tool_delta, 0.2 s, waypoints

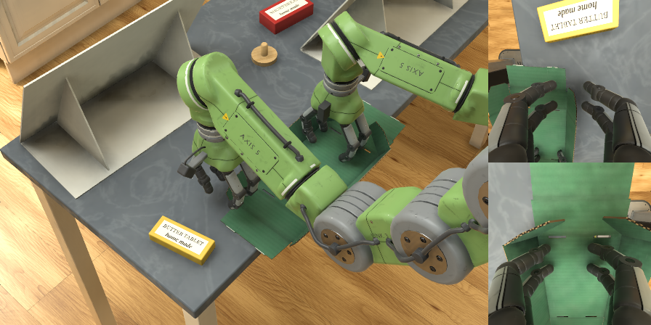R 144 992 845, 0 100 -1, 75 0 -66, 56, tips 19 -36 146, 18 36 146, -18 36 146, -18 -35 146. L -57 959 711, 6 100 -5, -75 8 66, 40, tips 18 28 147, 18 -28 146, -18 -28 146, -18 28 147. Base. Camera 1008, -2 78 63, 100 3 0

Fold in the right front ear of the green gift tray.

R501503507500500500500t500499500i500501501m500500500r500500500 L497482512491501502501t500499500i500499500m500500500r500500500 B500500500
